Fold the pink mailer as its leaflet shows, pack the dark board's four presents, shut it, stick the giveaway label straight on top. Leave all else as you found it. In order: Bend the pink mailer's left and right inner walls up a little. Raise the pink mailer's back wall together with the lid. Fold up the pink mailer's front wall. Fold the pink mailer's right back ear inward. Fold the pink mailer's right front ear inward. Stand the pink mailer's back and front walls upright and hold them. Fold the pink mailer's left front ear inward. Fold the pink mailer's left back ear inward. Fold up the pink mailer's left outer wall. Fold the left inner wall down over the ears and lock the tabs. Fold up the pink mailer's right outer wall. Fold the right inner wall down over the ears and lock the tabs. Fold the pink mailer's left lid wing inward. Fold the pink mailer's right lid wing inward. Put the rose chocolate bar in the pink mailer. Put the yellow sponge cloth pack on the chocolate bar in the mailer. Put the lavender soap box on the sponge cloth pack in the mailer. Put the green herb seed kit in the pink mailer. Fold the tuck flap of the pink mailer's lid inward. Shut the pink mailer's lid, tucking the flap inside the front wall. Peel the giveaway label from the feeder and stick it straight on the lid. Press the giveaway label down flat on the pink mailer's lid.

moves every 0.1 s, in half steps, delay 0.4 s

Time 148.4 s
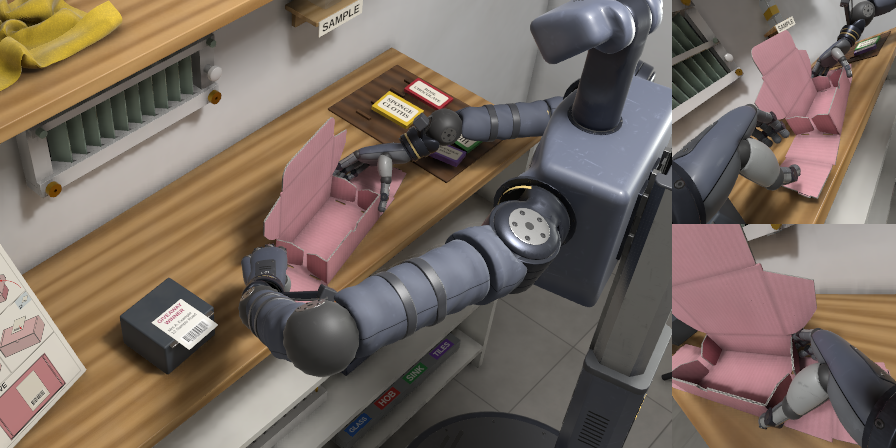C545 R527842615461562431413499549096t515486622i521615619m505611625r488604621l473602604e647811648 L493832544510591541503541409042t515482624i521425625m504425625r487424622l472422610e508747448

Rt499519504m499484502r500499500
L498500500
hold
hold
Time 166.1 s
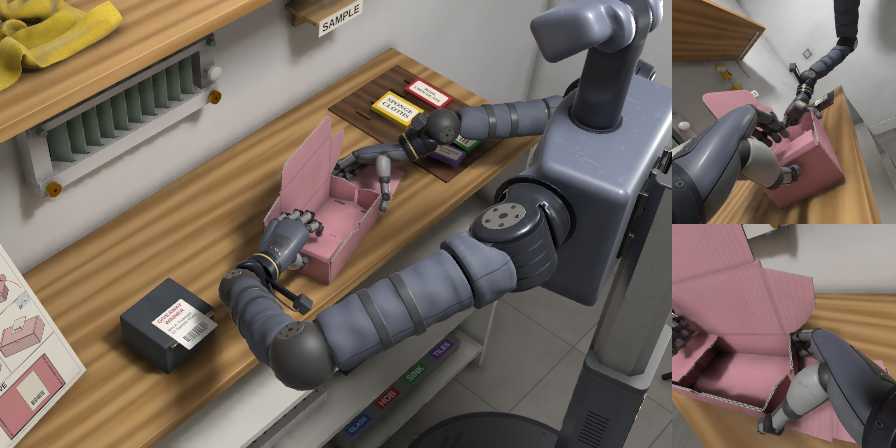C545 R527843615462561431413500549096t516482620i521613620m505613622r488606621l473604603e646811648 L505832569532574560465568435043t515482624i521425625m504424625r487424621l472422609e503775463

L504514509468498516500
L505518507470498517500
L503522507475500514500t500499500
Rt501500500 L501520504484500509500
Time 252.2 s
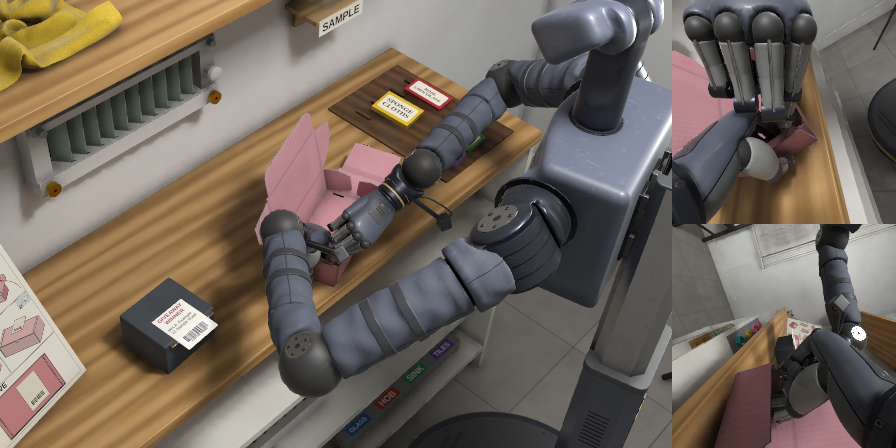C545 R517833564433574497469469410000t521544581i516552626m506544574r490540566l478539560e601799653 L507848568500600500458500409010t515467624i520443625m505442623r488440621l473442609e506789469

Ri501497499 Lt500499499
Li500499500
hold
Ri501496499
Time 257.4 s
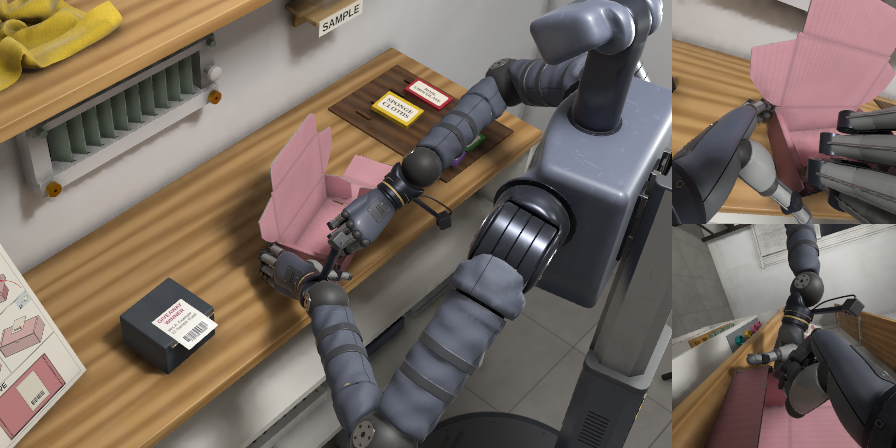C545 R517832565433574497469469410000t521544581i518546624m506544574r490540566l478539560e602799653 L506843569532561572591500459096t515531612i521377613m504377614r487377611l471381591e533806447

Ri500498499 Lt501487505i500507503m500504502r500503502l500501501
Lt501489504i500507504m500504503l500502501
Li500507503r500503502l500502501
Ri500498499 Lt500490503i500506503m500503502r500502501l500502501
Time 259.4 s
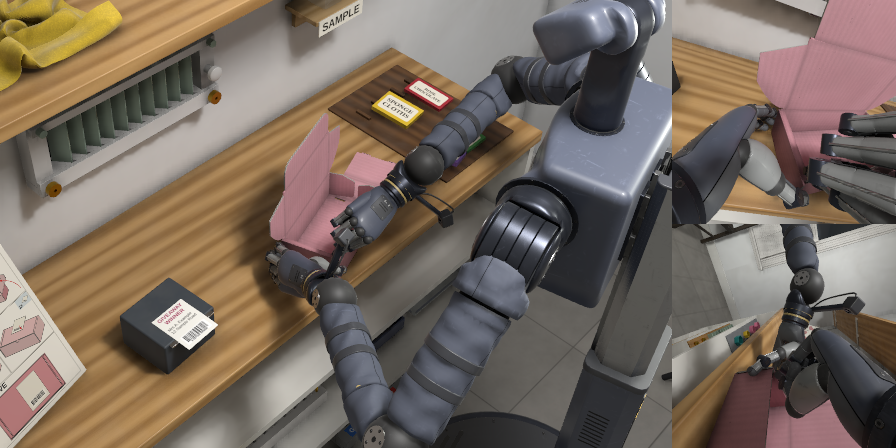C545 R518833567432573496471468410000t521544581i517547624m506544574r490540566l478539560e604798655 L506843570529562573593500463096t515514621i521385619m504387621r488390621l472393601e536809449

Ri502491496 Lt500503499i500501501r500495496l500496497
Ri502490495
Ri502491496 L500502502l500495496
R496532509 Li501503501r500498499
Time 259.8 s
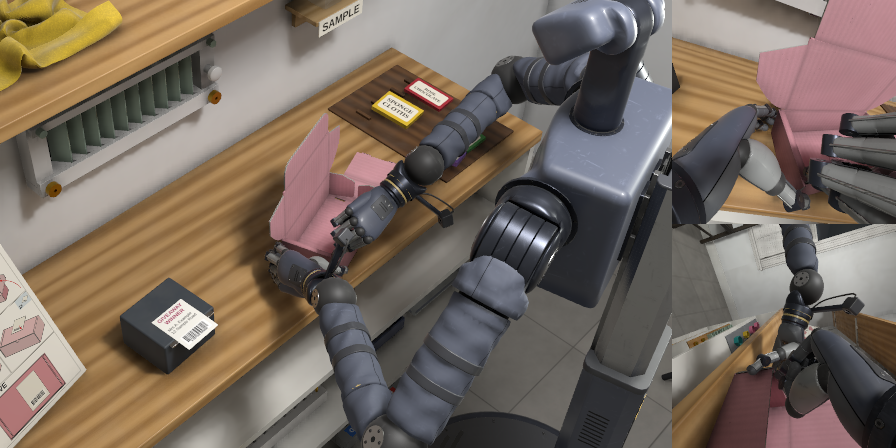C545 R518832567432573496471467410000t521544581i517547624m506544574r490540566l478539560e604798655 L506843570529562573593500463096t515517620i521385619m504387621r488390621l472393601e536809449

R494534509 L501502504
Ri501489495 Li501504501
R496538509503502493500i501488495
R496540509i501488494 Li500505502
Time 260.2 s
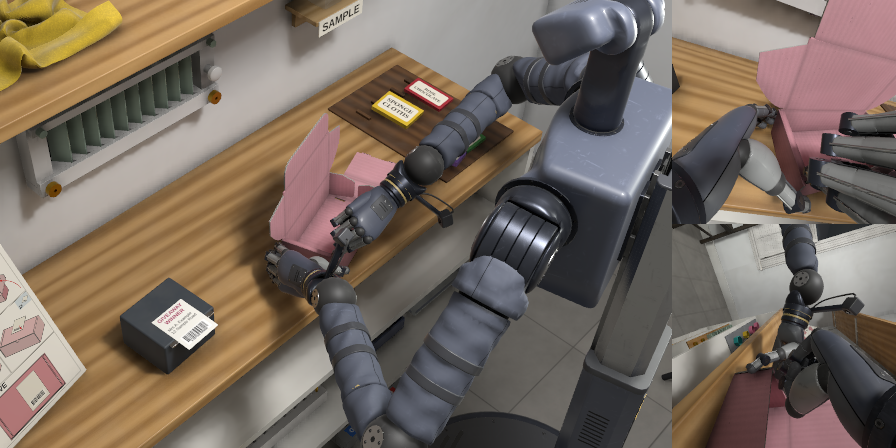C545 R518832567431573496471467410000t521544581i518547624m506544574r490540566l478539560e604798655 L506843570529562573593500463096t515520619i521384619m504386621r488386617l472390598e536809449

hold
Ri501490495 Li500505503
Ri502491495 Li501506503
Lm499501500
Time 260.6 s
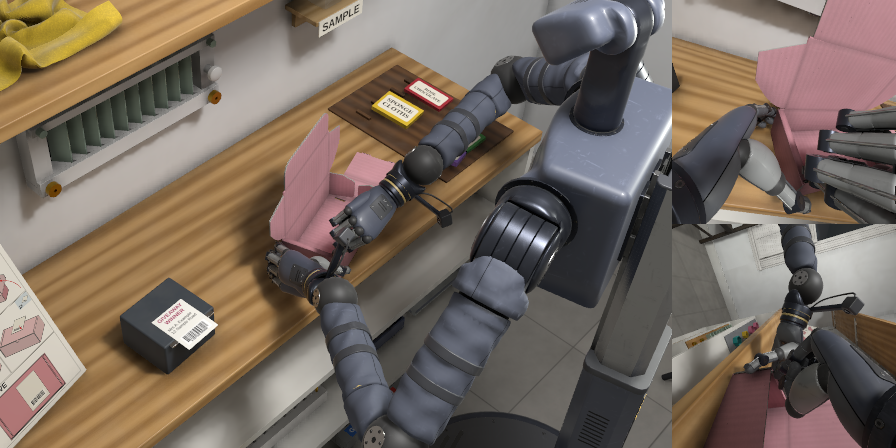C545 R517832567432573495471467410000t521544581i519545624m506544574r490540566l478539560e604798655 L507843571529562573593500463096t515520619i521384618m504385621r488385617l472388596e536810449

Ri501488494 Li501507503
hold
R496532509i503488495 L500502502500502500500
R498526510i503487494 Li501507503m501500500
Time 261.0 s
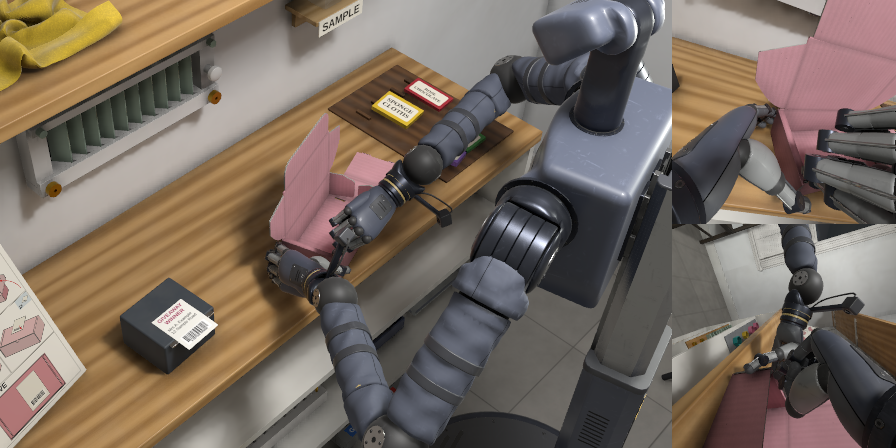C545 R517832567431573495471467410000t521544581i519545623m506544574r490540566l478539560e603798655 L507843571529562573593500463096t515520619i521384619m504385621r488385617l472388596e536809449

R499518508
R499510506i502490495 Li500507503
R501504504
R501498504i502491496
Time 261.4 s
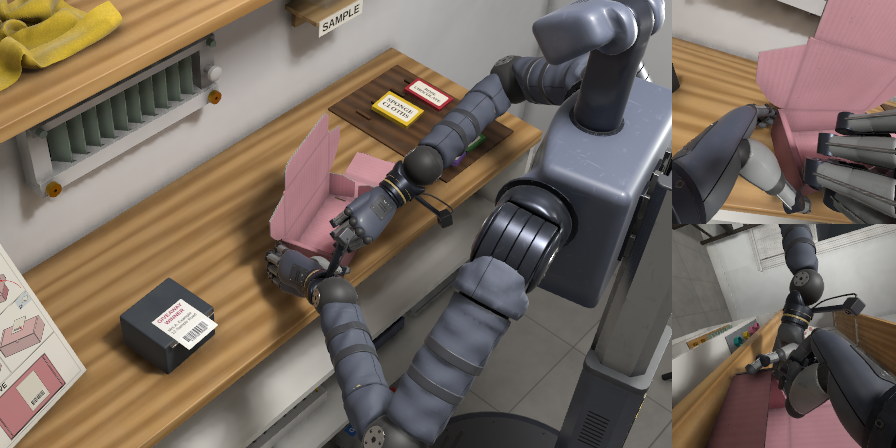C545 R518832567432573496471468410000t521544581i518545624m506544574r490540566l478539560e604798655 L507843571529562573593500463096t515520619i521385619m503386621r488385617l472388596e536809449

R499498504i502493497
Ri502494497 Li500502500
Ri499504502
R500498498i499507503 Li499500499
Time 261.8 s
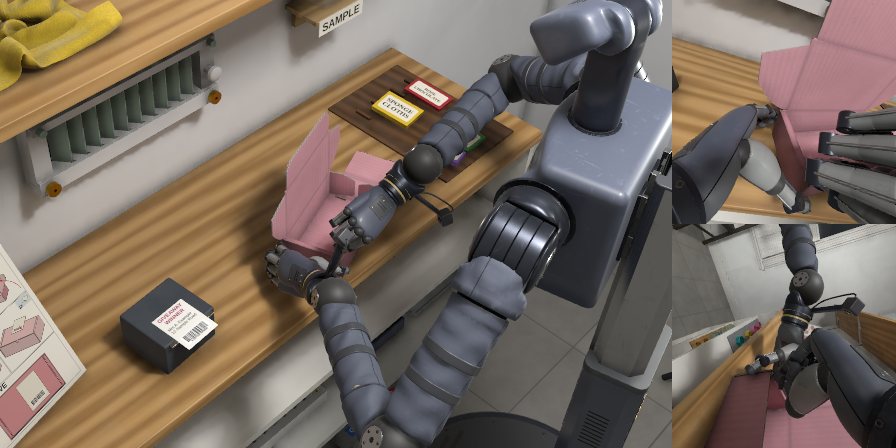C545 R518832567433574496470469410000t521544581i519540621m506544574r490540566l478539560e603798655 L507843571529562573593500462096t515520619i522388621m504386621r488385617l472388596e536809449

Li499499499
R502498502 Lt500501499i499495497m500497498r500498499l500498498
R512480521496500491500i500502501 Lt500509494i500487492m500491493r500491494l499492493
R524458545492500480500 Lt498509494i500488493m500491494
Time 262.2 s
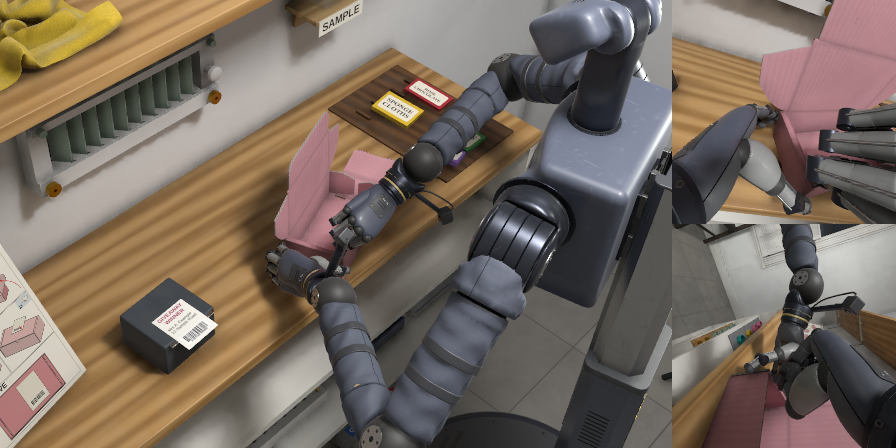C545 R518832567434575497469470410000t521543580i518542622m506544574r490540566l478539560e603797655 L507843571530562573593500462096t515521618i522391621m504386621r488385617l472388596e536809449

R524452555489500472500 L497494493t497506495
R515462552486502465500 L495486483t500502498
R506470546485504463500 L492484476t501500500
R500474543484504465500 L490484476
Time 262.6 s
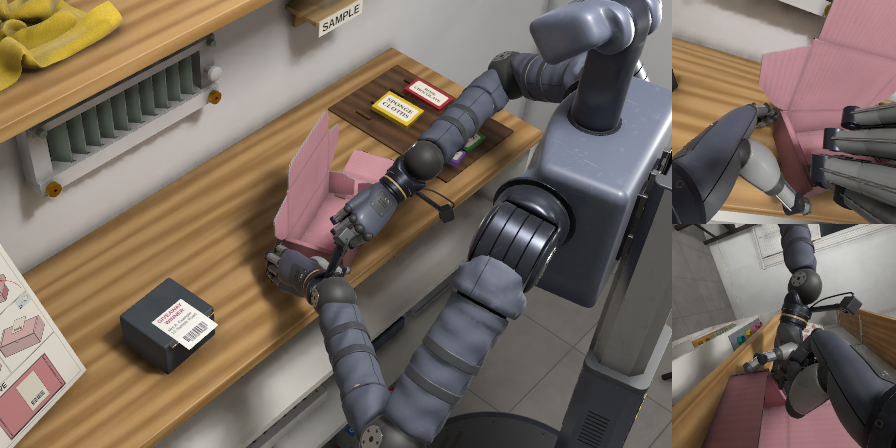C545 R519830569436576496469469410000t521544581i518547624m506544574r490540566l478539560e603795657 L507843571530562573593500462096t515523617i521385618m504383618r487382615l472385594e536809449

R498480530488504475500 L490484476t501500500
R499490514e493460503 L490482478
Re494484499 L493488484
L497494493
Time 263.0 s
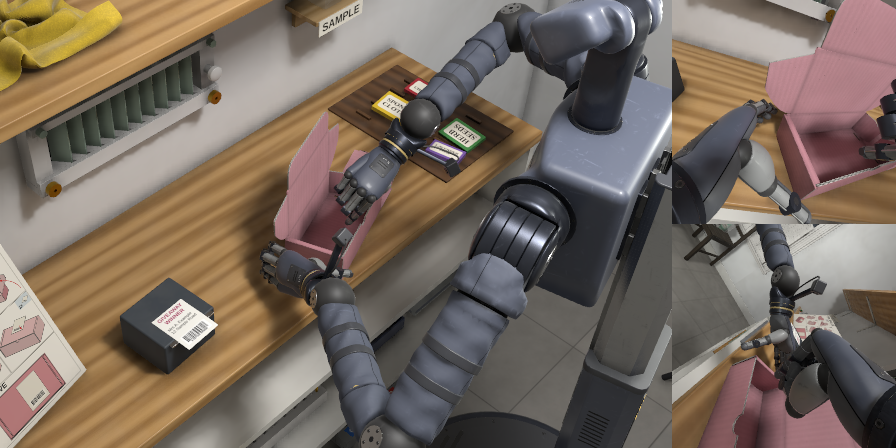C545 R523822579455588489460469414000t521544581i518547624m506544574r490540566l478539560e603772667 L506840568529562573593500462096t514530613i521377613m504377614r487376611l471380589e535806446

hold
hold
hold
Rt500500505i498508503m500500502
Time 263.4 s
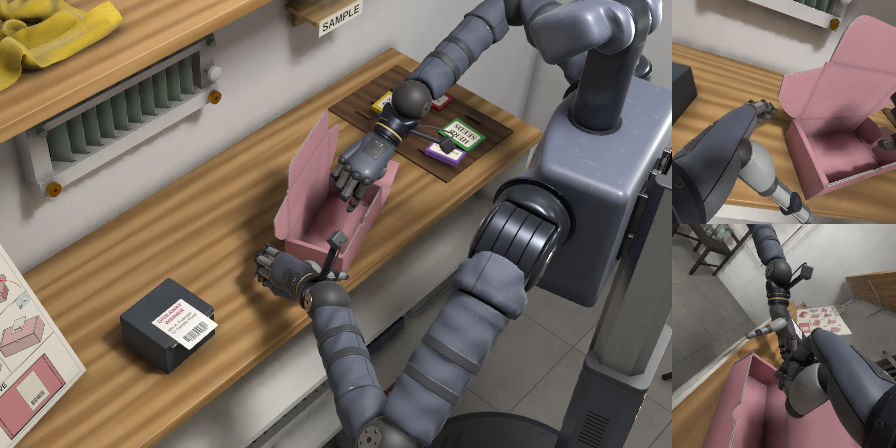C545 R524819583464592485455469416000t521544581i518547624m506544574r490540566l478539560e602761668 L504837563529562573593500462096t515530612i521377613m504377614r487376611l471380589e534800442

Rt498494523i497533504m499506515r500501508l500499503
Rt496471539i500560496m498534537r498515534l500500519
Rt496440532i501570482m498564536r496556547l496527543
Rt495428505i502548481m499576517r495584529l491568534
Rt498447489i504522487m500552499r500569506l492581506
